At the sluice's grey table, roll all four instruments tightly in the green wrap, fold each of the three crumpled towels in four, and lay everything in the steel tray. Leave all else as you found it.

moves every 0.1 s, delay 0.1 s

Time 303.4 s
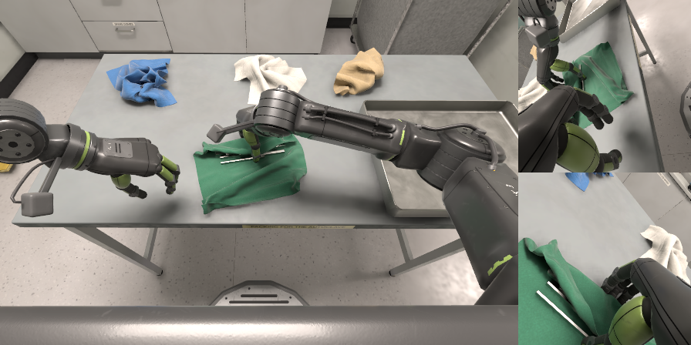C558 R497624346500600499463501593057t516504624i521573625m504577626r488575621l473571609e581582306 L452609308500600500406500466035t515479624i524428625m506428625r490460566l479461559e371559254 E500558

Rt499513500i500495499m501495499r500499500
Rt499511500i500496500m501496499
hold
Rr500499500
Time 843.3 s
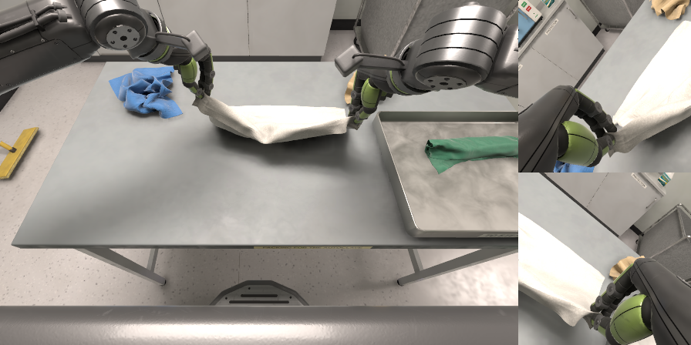C558 R549587338500600500499500600000t516532623i523544624m506544624r490543556l478542551e622542284 L472587353500600500459500409000t516457623i523446625m506448623r489457556l478458551e394549297 E500558

R499470500 L492470487500492500500
R500469500500499500500 L493470487500492500500
R500470499500499500500 L493470487499491500500
R500470498500499500500 L493470486499492500500
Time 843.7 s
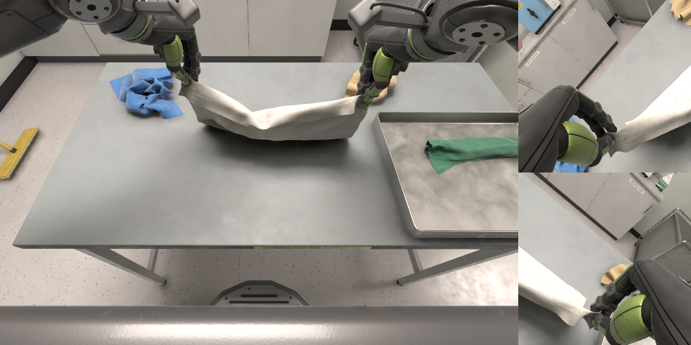C558 R549574338500600500498500600000t516532623i523544624m506544624r490543556l478542551e621537283 L469574348500600500472500404000t516457623i523446625m506448623r489457556l478458551e393544295 E500558

R500470496500499500500 L494470486500493501500
R500470494500499500500 L495470485500494501500
R500471492500499500500 L495471484500495500500
R499471490 L495471483500495500500
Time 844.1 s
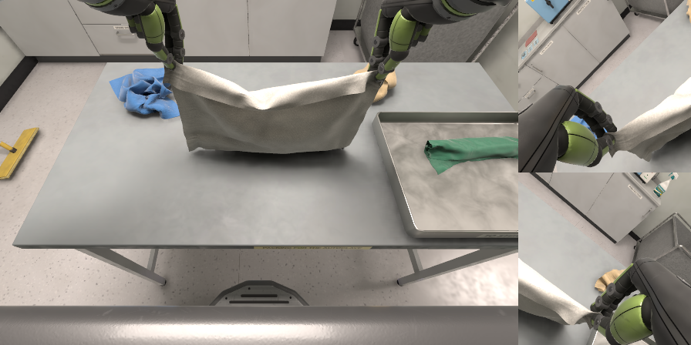C558 R549562337500600500496500600000t516532623i523544624m506544624r490543556l478542551e620532283 L466561342500600500482500402000t516457623i523446625m506448623r489457556l478458551e393537294 E500558

R499471489500499500500e498485496 L496471484500495500500
R500472490 L497472485500496500500
R500475492 L497476486500497500500e501484495
R500480493 L497480488499497500500
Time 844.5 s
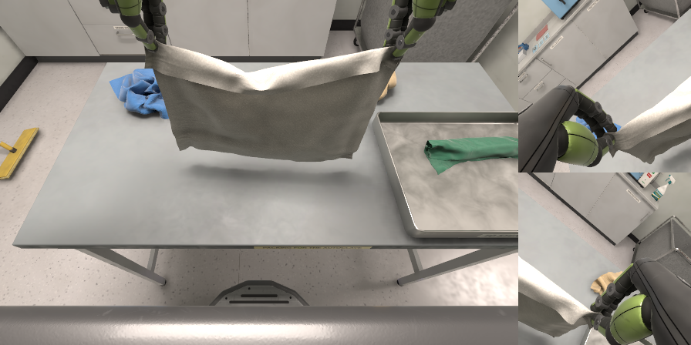C558 R549550333500600500495500600000t516532623i523544624m506544624r490543556l478542551e619526282 L465550336500600500488501401000t516457623i523446625m506448623r489457556l478458551e393531292 E500558

R500487495 L497486492
R499492497500499500500 L499492495500499500500
R500496498
hold
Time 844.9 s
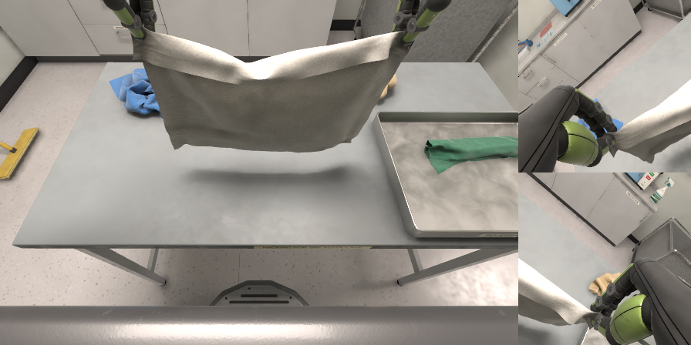C558 R549545332500600500495500600000t516532623i523544624m506544624r490543556l478542551e618524282 L464545333500600500491500400000t516457623i523446625m506448623r489457556l478458551e393526291 E500558

L500499499
hold
hold
hold
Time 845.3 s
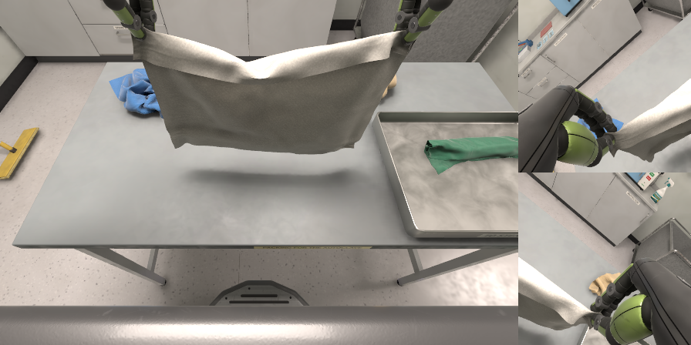C558 R549545332500600500495500600000t516532623i523544624m506544624r490543556l478542551e618524281 L464545333500600500491500400000t516457623i523446625m506448623r489457556l478458551e393526291 E500558

hold
hold
hold
hold
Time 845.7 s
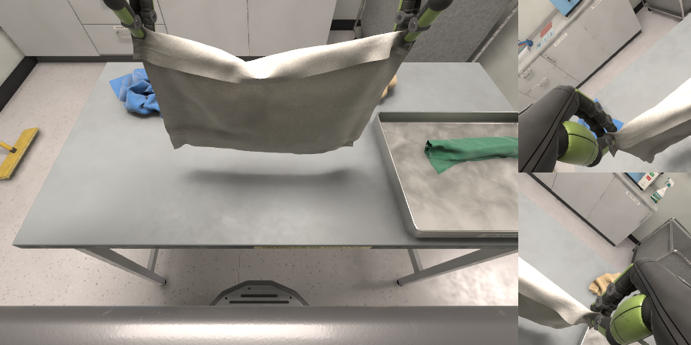C558 R549545332500600500495500600000t516532623i523544624m506544624r490543556l478542551e619524281 L464545333500600500491500400000t516457623i523446625m506448623r489457556l478458551e393526291 E500558

hold
hold
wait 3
R499500496 L499500496
R500502494 L499502493
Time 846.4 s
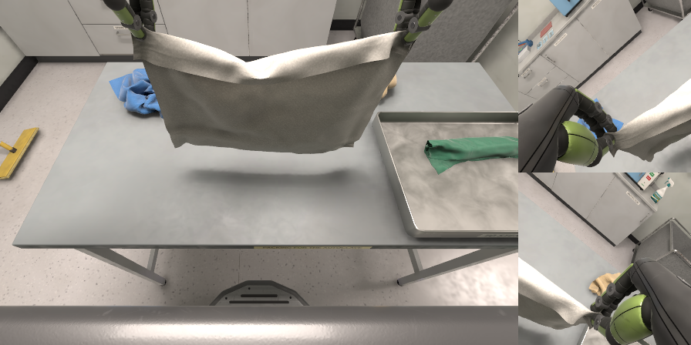C558 R549545332500600500495500600000t516532623i523544624m506544624r490543556l478542551e619524281 L464545333500600500491500400000t516457623i523446625m506448623r489457556l478458551e393526291 E500558

R500504489 L499504489
R500507485 L498507486
R501509482 L497509482
R501511480 L497510479
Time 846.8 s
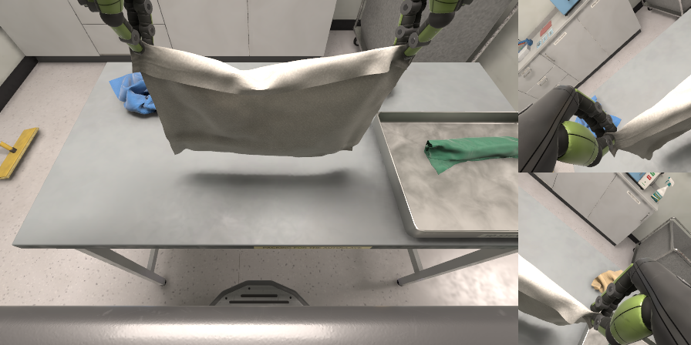C558 R550548327500600500495500600000t516532623i523544624m506544624r490543556l478542551e620525280 L463547328500600500491500400000t516457623i523446625m506448623r489457556l478458551e392527289 E500558

R501512479 L498511479
R501512479 L498512480
R500514481 L498514481
R500515484 L498515483
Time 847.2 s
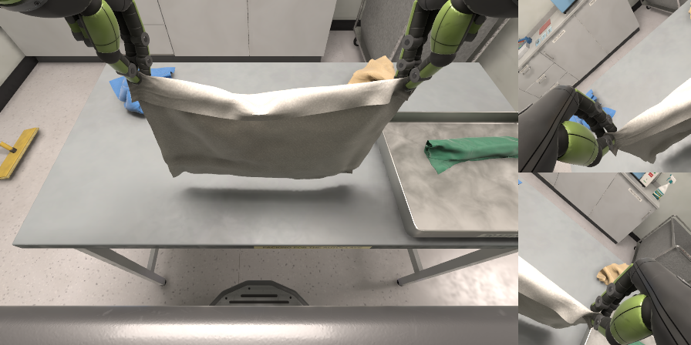C558 R550553318500600500495500600000t516532623i523544624m506544624r490543556l478542551e623527276 L462553320500600500491500400000t516457623i523446625m506448623r489457556l478458551e388529287 E500558

R500516488 L499516487
R500516493 L500516493
R500515501 L500515501
R500513509 L500514509
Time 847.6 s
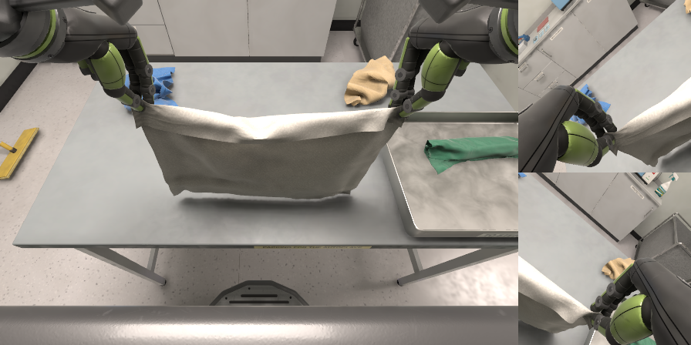C558 R550561314500600500495500600000t516532623i523544624m506544624r490543556l478542551e625530275 L462560316500600500491500400000t516457623i523446625m506448623r489457556l478458551e386532285 E500558

R500511515 L500511515
R500509519e497502505 L500509519
R500507522 L500507521
R500505522 L500505522
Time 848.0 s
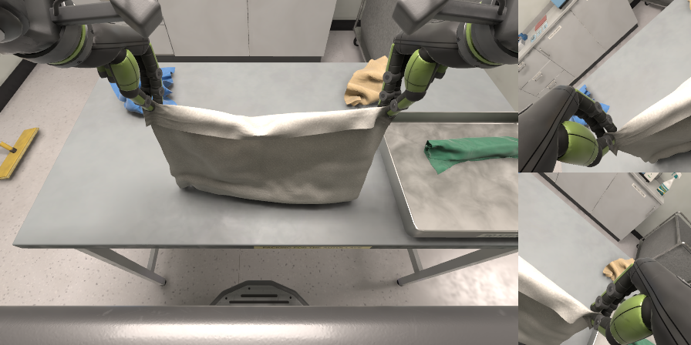C558 R550566322500600500495500600000t516532623i523544624m506544624r490543556l478542551e625533276 L462566323500600500491500400000t516457623i523446625m506448623r489457556l478458551e386536286 E500558

R500505522 L500505522
R500505522 L500505522
R500506521 L499507521e503504504
R500508520 L499508520e502503503
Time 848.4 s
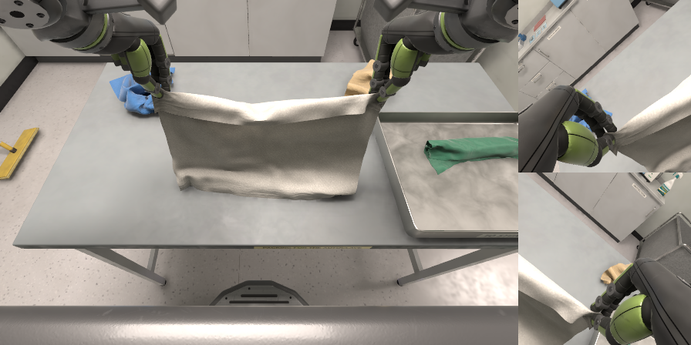C558 R550569332500600500494500600000t516532623i523544624m506544624r490543556l478542551e623534280 L462568333500600499491499400000t516457623i523446625m506448623r489457556l478458551e388539289 E500558

R500509520 L500509520
R500510520 L501510520
R500511520 L500511520
R500512519 L500512519
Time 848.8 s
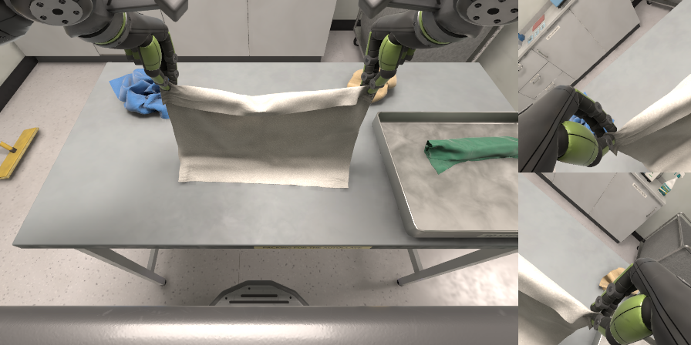C558 R550573341500600500494500600000t516532623i523544624m506544624r490543556l478542551e621536283 L462573342500600500491500400000t516457623i523446625m506448623r489457556l478458551e389541291 E500558

R500513518 L500513518
R500514517e495504507 L500514517
R500515517e495503507 L500515517
R500514517501501500500 L500515517
